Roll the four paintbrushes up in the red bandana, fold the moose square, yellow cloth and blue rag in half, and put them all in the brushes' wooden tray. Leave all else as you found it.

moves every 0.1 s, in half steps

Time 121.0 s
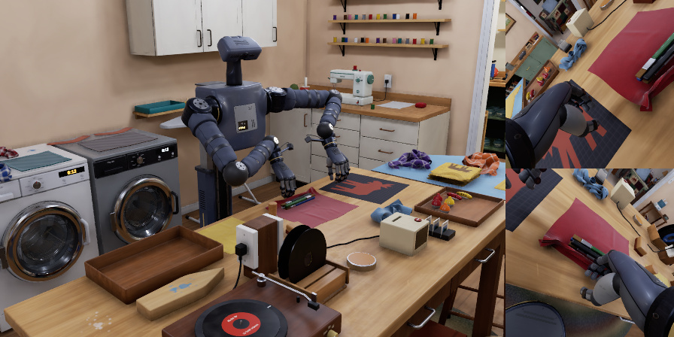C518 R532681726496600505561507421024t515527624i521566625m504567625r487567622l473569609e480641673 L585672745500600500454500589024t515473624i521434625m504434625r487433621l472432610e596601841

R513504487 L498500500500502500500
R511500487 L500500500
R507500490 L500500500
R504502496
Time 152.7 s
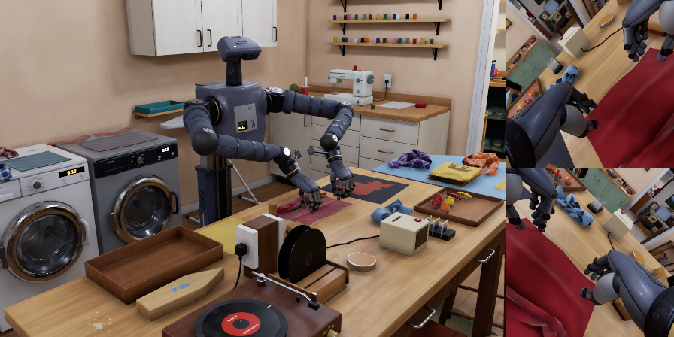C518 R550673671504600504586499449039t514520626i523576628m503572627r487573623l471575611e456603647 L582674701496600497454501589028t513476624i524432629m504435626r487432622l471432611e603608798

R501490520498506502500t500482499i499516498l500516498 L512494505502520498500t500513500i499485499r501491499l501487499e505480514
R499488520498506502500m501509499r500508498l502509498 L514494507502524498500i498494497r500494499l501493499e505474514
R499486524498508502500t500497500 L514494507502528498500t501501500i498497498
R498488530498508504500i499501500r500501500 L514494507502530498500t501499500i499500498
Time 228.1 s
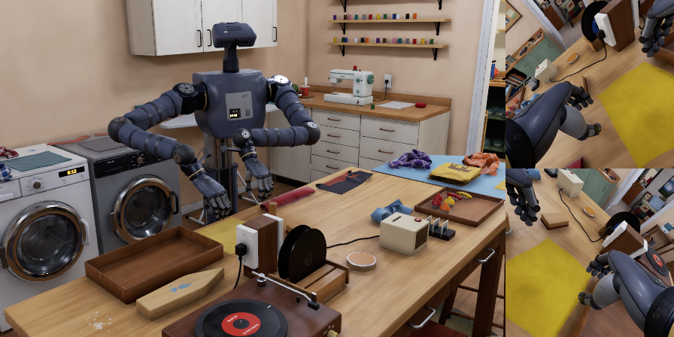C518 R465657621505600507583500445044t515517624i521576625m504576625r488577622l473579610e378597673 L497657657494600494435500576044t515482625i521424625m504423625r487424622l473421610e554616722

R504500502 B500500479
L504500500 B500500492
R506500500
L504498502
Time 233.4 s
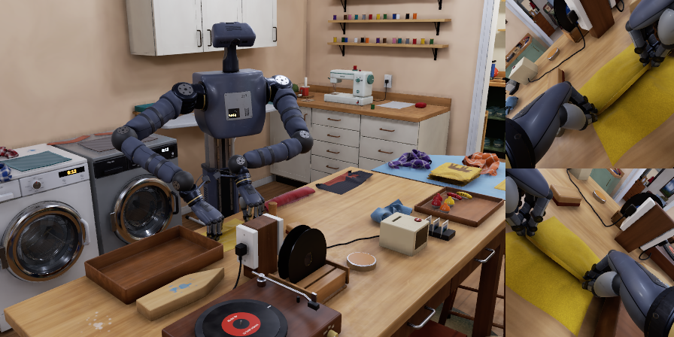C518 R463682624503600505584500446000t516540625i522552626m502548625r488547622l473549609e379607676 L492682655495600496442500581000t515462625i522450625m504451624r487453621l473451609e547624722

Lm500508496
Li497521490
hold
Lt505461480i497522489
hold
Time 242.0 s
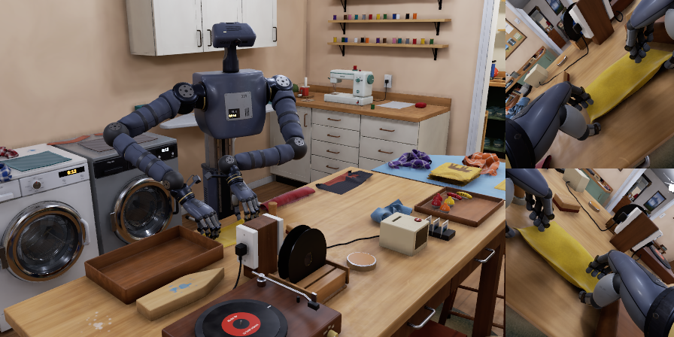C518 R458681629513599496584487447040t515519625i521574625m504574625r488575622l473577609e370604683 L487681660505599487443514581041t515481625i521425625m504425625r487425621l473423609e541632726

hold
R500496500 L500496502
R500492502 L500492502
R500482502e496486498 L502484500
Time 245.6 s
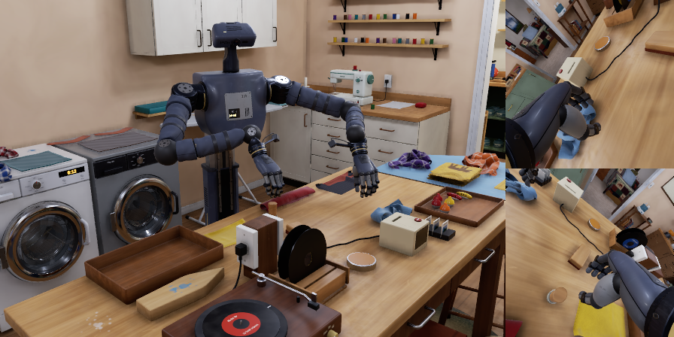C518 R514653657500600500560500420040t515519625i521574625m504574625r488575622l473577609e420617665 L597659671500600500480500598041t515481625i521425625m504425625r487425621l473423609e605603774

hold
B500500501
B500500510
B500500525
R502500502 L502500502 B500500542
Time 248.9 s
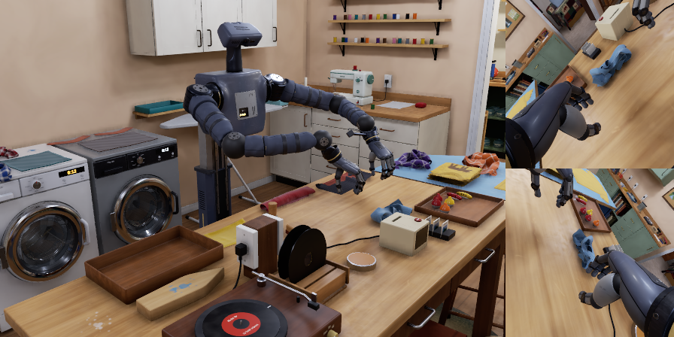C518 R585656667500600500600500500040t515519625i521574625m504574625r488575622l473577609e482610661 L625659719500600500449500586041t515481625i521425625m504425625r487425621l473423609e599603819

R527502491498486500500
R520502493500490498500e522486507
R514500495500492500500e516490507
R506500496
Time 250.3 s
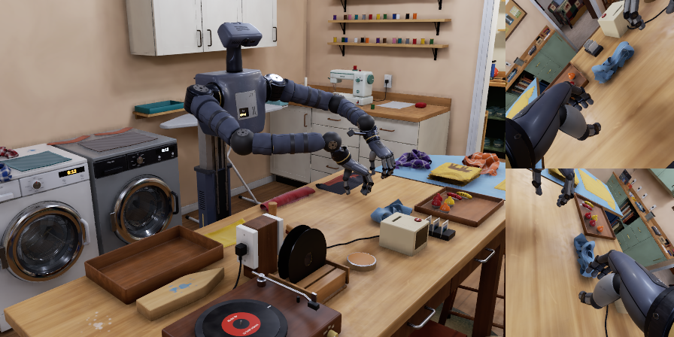C518 R592657666500600500599500512040t515519625i521574625m504574625r488575622l473577609e489608663 L627659722500600500447500585041t515481625i521425625m504425625r487425621l473423609e598603821

R489500489500502500500 L502498506 B500500509
R489498487500504500500 L502498506500498500500 B500500510
R487498487500504500500 L502500506 B500500510
R483500483500504500500 B500500511
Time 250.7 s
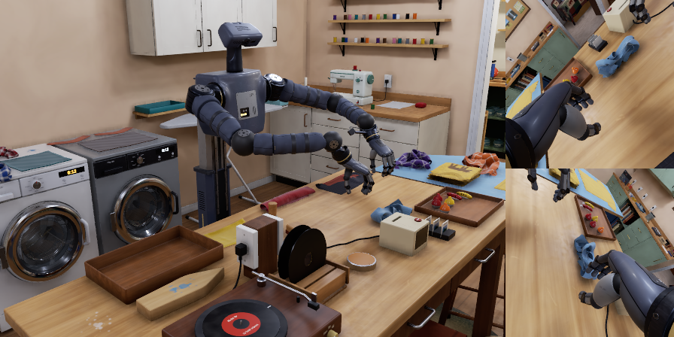C518 R592657667500600500599500513040t515519625i521574625m504574625r488575622l473577609e489608662 L629659728500600500443500582041t515481625i521425625m504425625r487425621l473423609e597603826

R481500481500504500500 L500500504 B500500513
R481500481500504500500 L502500506 B500500514
R481500479500506500500 L502500506500498500500 B500500515
R479498477500506500500 L502500506 B500500516
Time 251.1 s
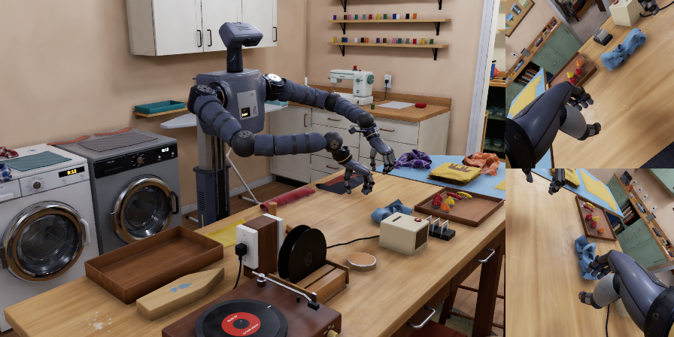C518 R593657668500600500599500513040t515519625i521574625m504574625r488575622l473577609e490609660 L631659736500600500440500580041t515481625i521425625m504425625r487425621l473423609e594603833

R475498473500506500500 L502498506 B500500517
R473500473500506500500 L502498504 B500500517
R472502470500506500500 L500500504 B500500518
R470500470500506500500 L500500504 B500500519
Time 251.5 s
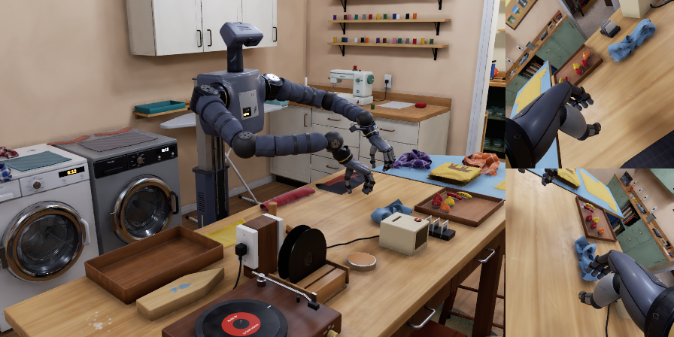C518 R593657668500600500599500514040t515519625i521574625m504574625r488575622l473577609e490610658 L633659746500600500435500576041t515481625i521425625m504425625r487425621l473423609e591603840

R470500468500508500500e469494480 L500500506500498500500 B500500520
R470500468500508500500 B500500520
R468498466500508500500 L500500504 B500500521
R466500464500508500500 L500500504 B500500522
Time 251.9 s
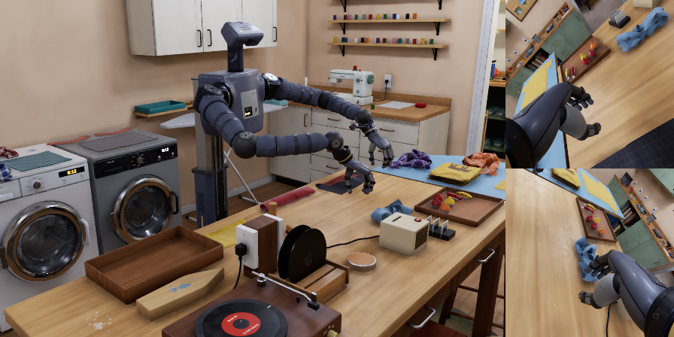C518 R594657668500600500599500514040t515519625i521574625m504574625r488575622l473577609e491609655 L635659757500600500430500571041t515481625i521425625m504425625r487425621l473423609e587602849

R466500464500508500500 L500500504 B500500523
R466500464500508500500 B500500523
R464500462500510500500 L500500502 B500500523
R462500460500510500500 B500500523
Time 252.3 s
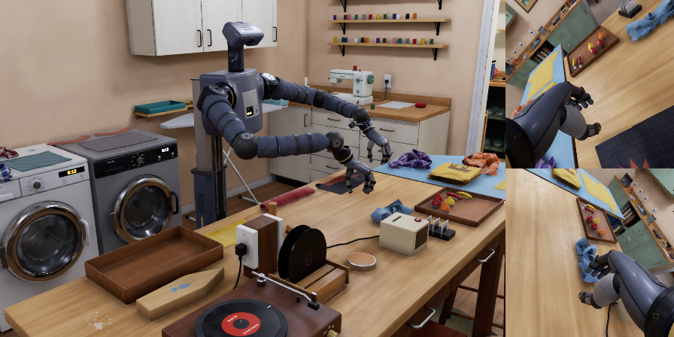C518 R594657669500600500599500514040t515519625i521574625m504574625r488575622l473577609e491609652 L636659770500600500425500566041t515481625i521425625m504425625r487425621l473423609e581602857

R462500458500510502500 L500500502 B500500524
R462500458500510502500 L500500502500498500500 B500500524
R462500460500510500500 B500500524
R460500460500510500500e455488478 L500500502 B500500524
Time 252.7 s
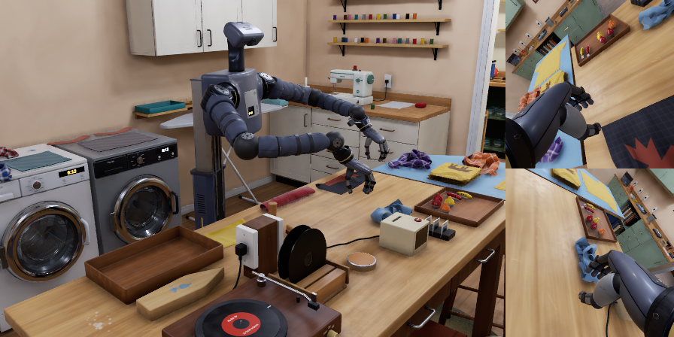C518 R594657669500600500599500514040t515519625i521574625m504574625r488575622l473577609e492608649 L637659783500600500420500560041t515481625i521425625m504425625r487425621l473423609e575602866

R460500458500510500500 B500500525
R460498458500510500500 B500500525
R460500458500508500500 B500500524
R460500456500510500500 B500500524
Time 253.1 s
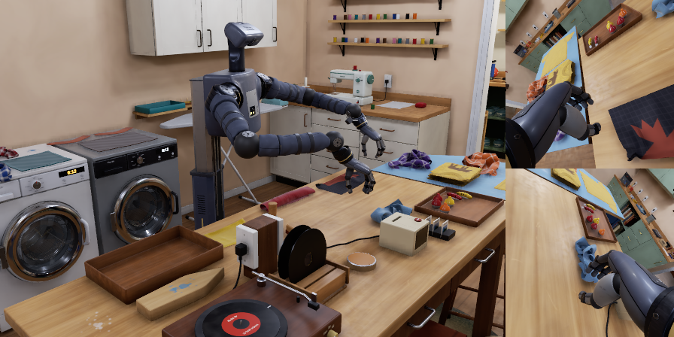C518 R594657669500600499599500514040t515519625i521574625m504574625r488575622l473577609e492606646 L636659794500600500416500554041t515481625i521425625m504425625r487425621l473423609e568602874

R460500458502510500500 B500500524
R460500460502510500500 B500500524
R460500460500510500500 B500500523
R460500458498510502500 L500500498 B500500523
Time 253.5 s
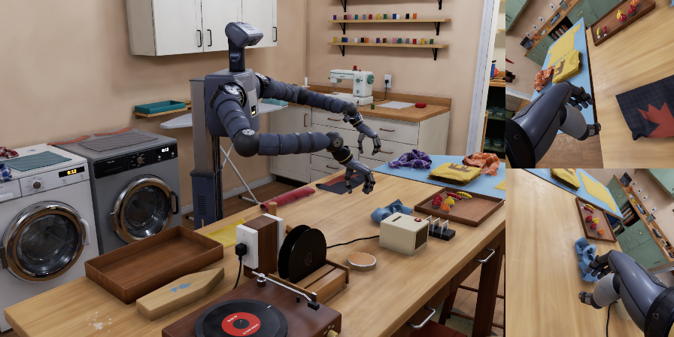C518 R593657668500600500599500514040t515519625i521574625m504574625r488575622l473577609e492604644 L634659808500600500412500547041t515481625i521425625m504425625r487425621l473423609e561602881

R462500458500510502500 B500500523
R462498460500508500500 B500500522
R462500462500508500500 L500498498 B500500522
R464500462500510500500 L500498496500502500500 B500500521
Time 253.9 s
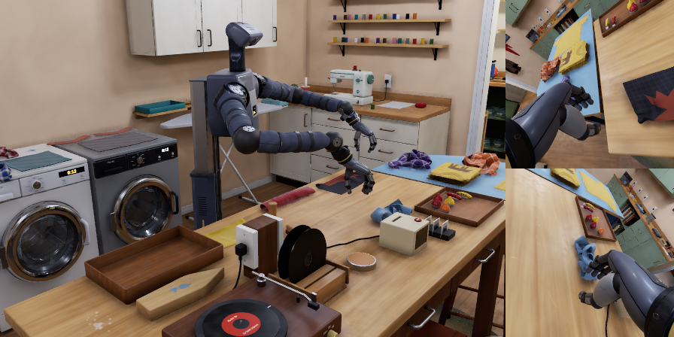C518 R593657668500600500599500514040t515519625i521574625m504574625r488575622l473577609e492601643 L632659819500600500409500541041t515481625i521425625m504425625r487425621l473423609e554602887

R464500462500510500500 B500500521
R464500464500508500500 L500500496 B500500519
R466500466500508500500 L500500496 B500500519
R468500466500508500500 L500500496 B500500518
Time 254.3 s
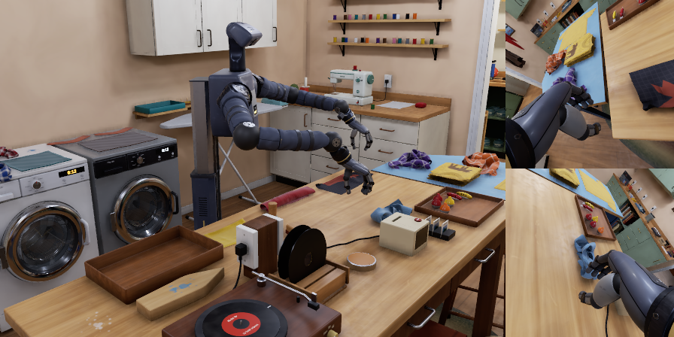C518 R592657667500600500599500513040t515519625i521574625m504574625r488575622l473577609e492597641 L630659827500600500407500536041t515481625i521425625m504425625r487425621l473423609e547603891

R470500466500508500500 B500500518
R470500468500508500500 L502500496 B500500517
R472500470500506502500 L502500496500502500500 B500500516
R472500470500506502500 L502500496 B500500514
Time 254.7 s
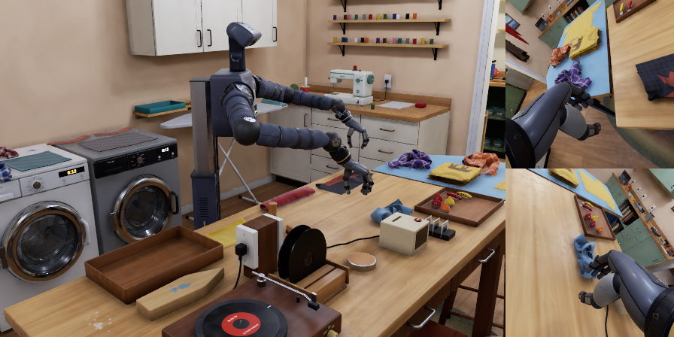C518 R592657666500600500599500512040t515519625i521574625m504574625r488575622l473577609e492593641 L627659835500600500405500531041t515481625i521425625m504425625r487425621l473423609e542603895

R473500473500506500500 L502500494 B500500513
R475500475500506500500 B500500512
R477500477500506500500 L500498496 B500500512
R479500481500506500500 L500500496 B500500511
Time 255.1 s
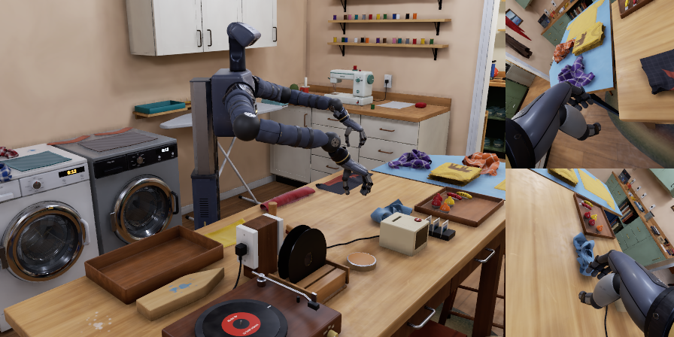C518 R591657665500600500599500512040t515519625i521574625m504574625r488575622l473577609e492589640 L625659841500600500404500528041t515481625i521425625m504425625r487425621l473423609e538603897

R481500481500504500500 L502500496500502500500 B500500510
R483500481500504500500 L502500494 B500500508
R485500483500504500500 L502500492 B500500507
R485500485500504500500 L502500492500502500500 B500500506
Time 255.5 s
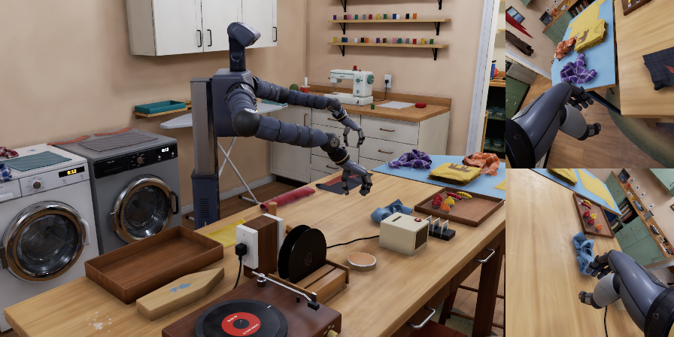C518 R590657665500600500599500511040t515519625i521574625m504574625r488575622l473577609e492586640 L624659844500600500404500526041t515481625i521425625m504425625r487425621l473423609e536603898

R487500487 L502498494 B500500505
R491500489500502500500 L502498496 B500500503
R492498492 L502500494 B500500502
R492500494500502500500 L502500494
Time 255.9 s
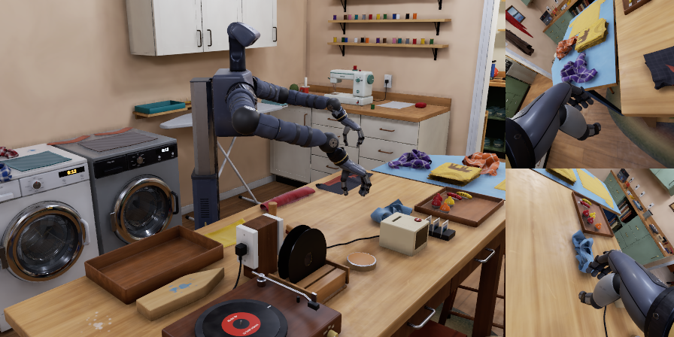C518 R589657663500600500599500510040t515519625i521574625m504574625r488575622l473577609e491583640 L623659845500600500403500526041t515481625i521425625m504425625r487425621l473423609e535604898

R494500496 L502500494500502500500
R496500496 L502500494
hold
hold
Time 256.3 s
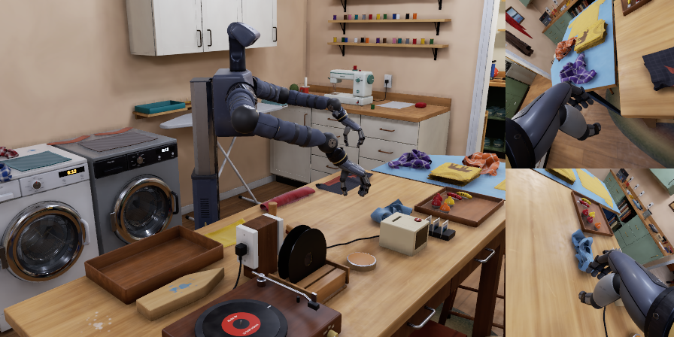C518 R588657662500600500600500510040t515519625i521574625m504574625r488575622l473577609e491583640 L624659844500600500404500527041t515481625i521425625m504425625r487425621l473423609e536604897

R512500501500494500500t500501500i500499500m500499500r500499500l500499500
R528500500500488500500
R544502498500484500500
R556506497500478500500
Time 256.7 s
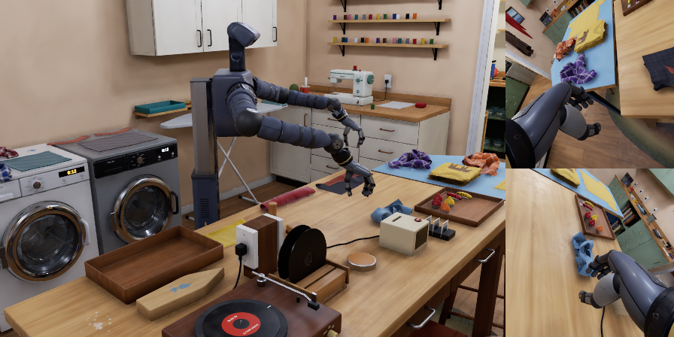C518 R592657662500600500599500516039t515520625i521573625m504573625r488574622l473576609e495587641 L624659843500600500404500527041t515481625i521425625m504425625r487425621l473423609e536604897

R562510497500476500500
R564510497500474500500
R564512496500474500500
R562516493500474500500
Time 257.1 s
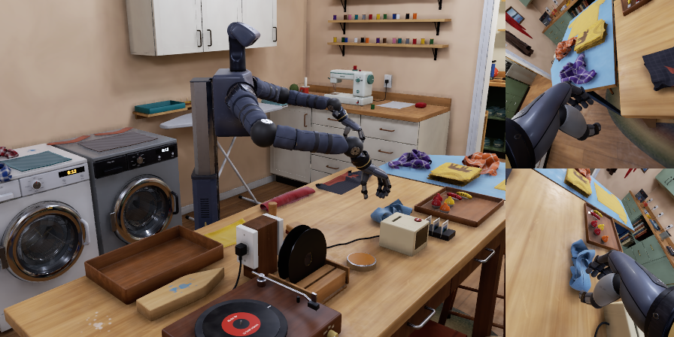C518 R608659662499600500593500536039t515520625i521573625m504573625r488574622l472576609e509597645 L624659843500600500404500527041t515481625i521425625m504425625r487425621l473423609e536604897

R562518493500474498500
R562522493498474498500
R559526491498476500500
R553530491498478500500
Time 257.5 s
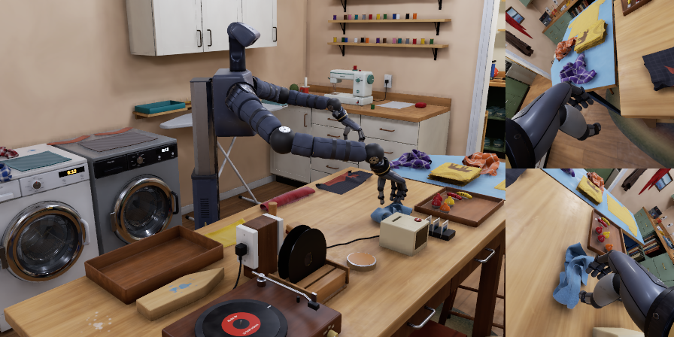C518 R620664660500600500585500552039t515520625i521573625m504573625r488574622l473576609e526605655 L624659843500600500404500527041t515481625i521425625m504425625r487425621l473423609e536604897

R545530490498482500500
R535528490498486500500
R525524491498488500500
R514518495498492500500
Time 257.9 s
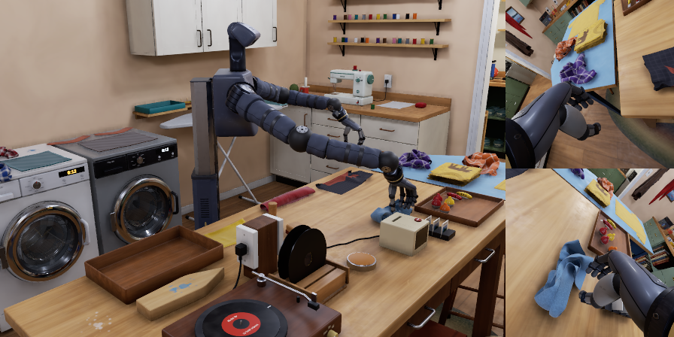C518 R630671659499600500577500564039t515520625i521573625m504573625r488574622l472576609e542607668 L624659843500600500404500527041t515481625i521425625m504425625r487425621l473423609e536604897

R506508496
hold
R500500498
hold
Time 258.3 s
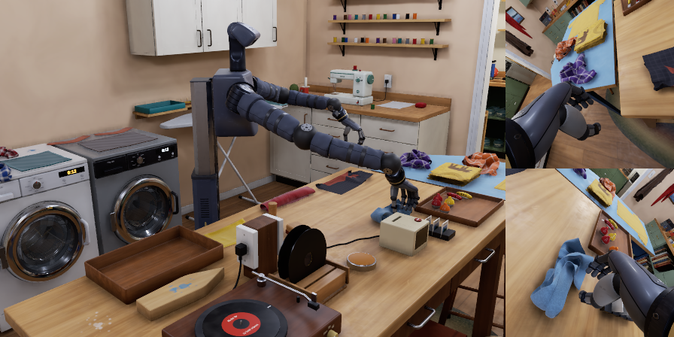C518 R631672658499600500576501565039t515520625i521573625m504573625r488574622l473576609e545606671 L624659843500600500404500527041t515481625i521425625m504425625r487425621l473423609e536604897

R500500500
hold
hold
hold
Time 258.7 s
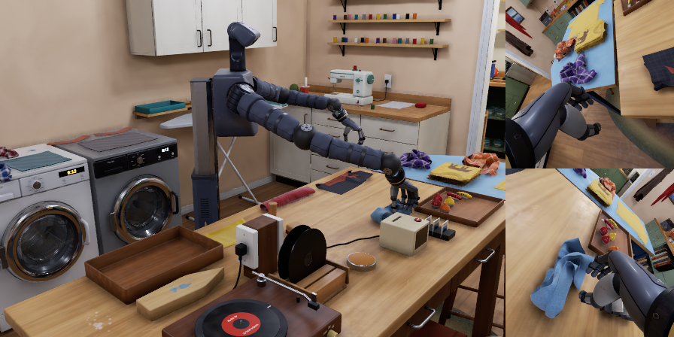C518 R631672658499600499576501565039t515520625i521573625m504573625r488574622l473576609e545606671 L624659843500600500404500527041t515481625i521425625m504425625r487425621l473423609e536604897

R500510500e502508500 L500510500e500510500
R500526500e502524500 L500526500e500526500
R500538500e502536502 L500538500e500538500
R500538500e502536502 L500538500e500538500
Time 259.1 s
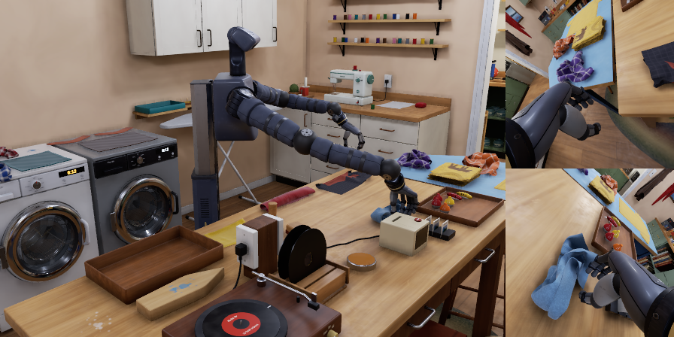C518 R631678658499600500576501565039t515520625i521573625m504573625r488574622l473576609e545611672 L624665843500600500404500527041t515481625i521425625m504425625r487425621l473423609e536609897

R500528500e500530498 L500528500e500530500
R500512500e498516498 L500512500e502516502
hold
hold
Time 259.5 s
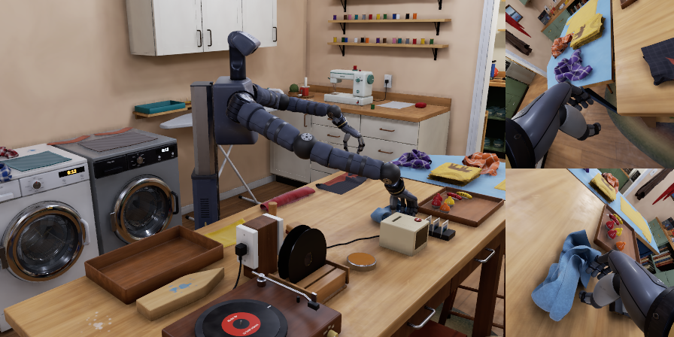C518 R631681658499600499576501565039t515520625i521573625m504573625r488574622l473576609e545615671 L624668843500600500404500527041t515481625i521425625m504425625r487425621l473423609e536613897

hold
hold
R498506500500504500500
R498510500500510500500
R498512500500512500500
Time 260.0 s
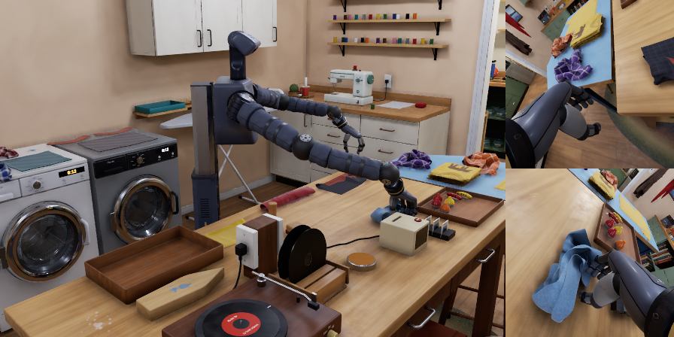C518 R631682658499600499578501562039t515520625i521573625m504573625r488574622l473576609e543616670 L624668844500600500404500527041t515481625i521425625m504425625r487425621l473423609e536613897

R498510500500510500500
hold
R498506500
hold
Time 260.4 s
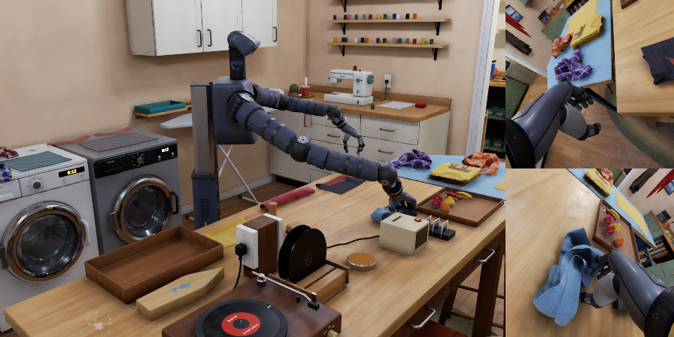C518 R631682659500600500581500558038t515520625i521573625m504573625r488574622l473576609e541617668 L624668844500600500404500527041t515481625i521425625m504425625r487425621l473423609e536613897

hold
Rt500505500i500496501m500497501r500496500l500495500
Ri500496500m500496500r500495500l500494500
Rt500505500i500494500m500495500r500495500l500495500
R498508498t500505500i500493500m500495500r500495500l500495500
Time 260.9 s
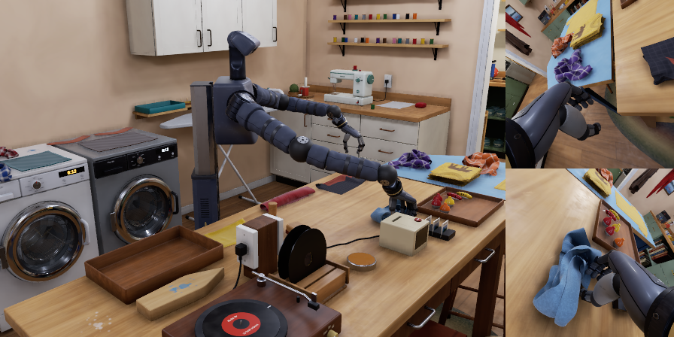C518 R631682659500600500581500558030t515525625i521570626m504569625r488569622l472571609e541617668 L624668844500600500404500527041t515481625i521425625m504425625r487425621l473423609e536613897

Rt500505500m500495500r500495500l500495500
Rt500505500i500493500m500495500r500495500l500495500
Rt500505500i500493499m500495500r499495500l500495500
Rt500505500i500493499m500495500r499495500l500495500
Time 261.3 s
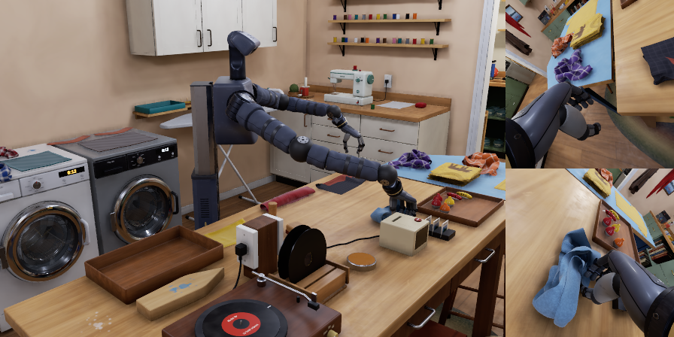C518 R631682659500600500581500558018t515530625i521563626m504563625r488563622l472564609e541617668 L624668844500600500404500527041t515481625i521425625m504425625r487425621l473423609e536613897

Rt500505500i500493500m500495500r500495500l500495500
Rt500506500i500495500m500495500r500495500l500495500
Rt500506500i500494500m500495500r500495500l500495500
Rt500506500i500493500m500495500r500495500l500495500
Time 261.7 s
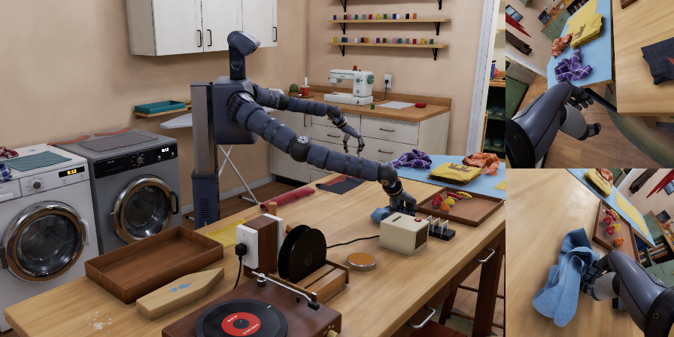C518 R631682659500600500581500558006t515536625i521557626m504557625r487557622l472559609e541617668 L624668844500600500404500527041t515481625i521425625m504425625r487425621l473423609e536613897

Rt500506499m500495500r500495500l501495500
Rt500507499i500493498m500495500r500494500l501495500
Rt500507500i500496499m500495500r500494500l500495500
Rt500504500m500495500l500496500
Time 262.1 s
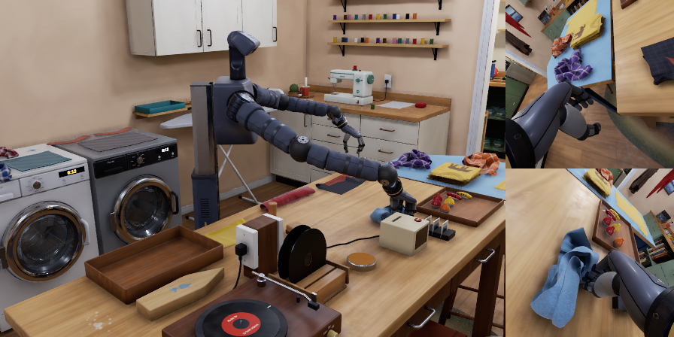C518 R631682659500600500581500558000t515540626i522552626m504550625r487549622l472552609e541617668 L624668844500600500404500527041t515481625i521425625m504425625r487425621l473423609e536613897

Rt501510496i499492497m500498499
Rt503525490i498484493m500493496
Rt505538483i497478490m501491495
Rt505539481i496477489m501491495
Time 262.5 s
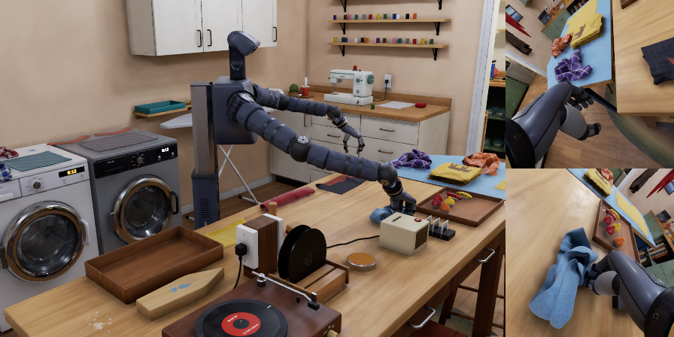C518 R631682659500600500581501558000t514548624i522548625m504548625r487547622l472549609e541617668 L624668844500600500404500527041t515481625i521425625m504425625r487425621l473423609e536613897

hold
Rm502489495
Rm503490495
hold
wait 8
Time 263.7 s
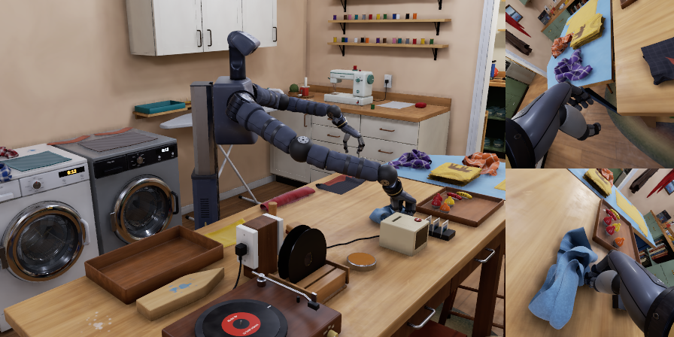C518 R631682659500600500581501558000t513550623i522548625m502547625r487547622l472549609e541617668 L624668844500600500404500527041t515481625i521425625m504425625r487425621l473423609e536613897

R496498498
R494488498
R496482498
R496478500
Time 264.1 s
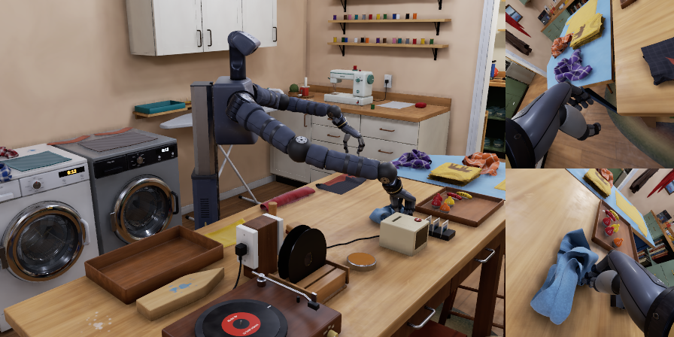C518 R630680658499600499581501559000t513550623i522548625m502548625r487547622l472549609e540616666 L624668843500600500404500527041t515481625i521425625m504425625r487425621l473423609e536613897

R496478500
R498482500
R500490500
hold
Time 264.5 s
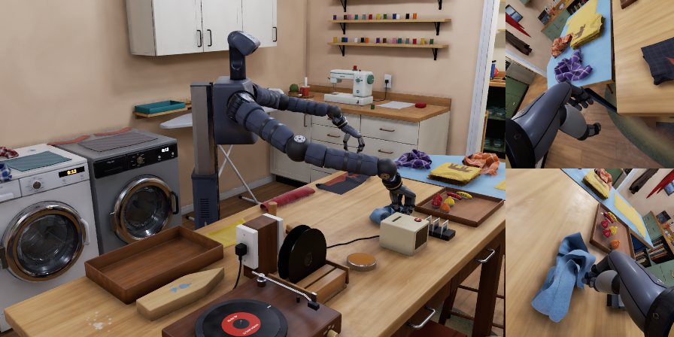C518 R629677658499600499581501559000t513550623i522548625m502548625r487547622l472549609e538615664 L624668843500600500404500527041t515481625i521425625m504425625r487425621l473423609e536613897

hold
Rt502493501i499503500m502503500r500504500l500504500
hold
Rr500503500l500503500
Rt504514493i498489495m501495497
